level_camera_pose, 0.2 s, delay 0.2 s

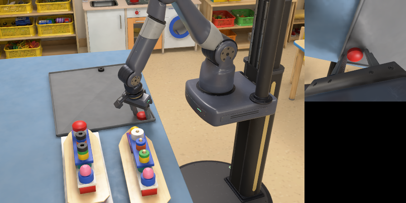R -42 844 1317, 18 94 29, -84 -1 55, 55. Base. Camera 865, 0 51 86, 100 0 0
R489711579518594529416499555055 B500500500

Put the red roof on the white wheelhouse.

R489711579518594529416499555034
